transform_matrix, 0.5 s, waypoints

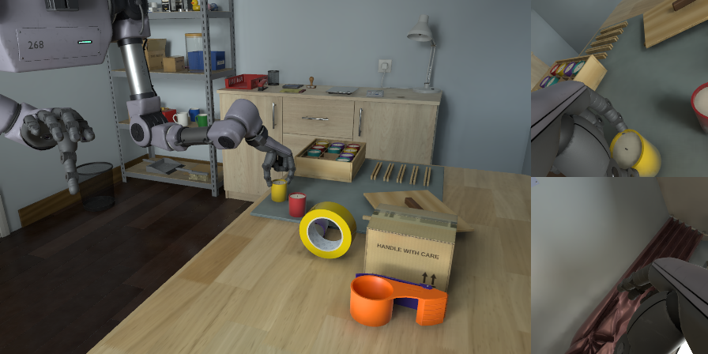R 475 -245 295, 80 -29 -53, 53 -7 84, 96, tips 15 -12 123, 26 105 124, 5 106 125, -16 106 122, -40 102 103. L 450 360 66, -1 0 -100, -42 -91 0, 24, tips 14 -19 124, 23 -73 125, 5 -44 70, -11 -40 62, -27 -38 56. Base. Camera 1071 -591 496, -54 77 -35, 82 57 -2
right matrix: 0.283 0.533 0.797 0.475 0.954 -0.074 -0.289 -0.245 -0.095 0.843 -0.530 0.295; gripper: 0.096; thumb: 0.015 -0.012 0.123; index: 0.026 0.105 0.124; middle: 0.005 0.106 0.125; ring: -0.016 0.106 0.122; little: -0.040 0.102 0.103
left matrix: 0.907 -0.420 -0.007 0.450 -0.420 -0.907 -0.001 0.360 -0.006 0.004 -1.000 0.066; gripper: 0.024; thumb: 0.014 -0.019 0.124; index: 0.023 -0.073 0.125; middle: 0.005 -0.044 0.070; ring: -0.011 -0.040 0.062; little: -0.027 -0.038 0.056
base: 0.000 0.000 0.000

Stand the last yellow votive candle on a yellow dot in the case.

right matrix: 0.283 0.533 0.797 0.475 0.954 -0.075 -0.289 -0.245 -0.095 0.843 -0.530 0.296
left matrix: 0.907 -0.421 -0.005 0.453 -0.421 -0.907 -0.001 0.396 -0.005 0.003 -1.000 0.145; gripper: 0.010; thumb: 0.017 -0.038 0.120; index: 0.022 -0.054 0.121; middle: 0.005 -0.044 0.066; ring: -0.011 -0.041 0.058; little: -0.027 -0.038 0.053
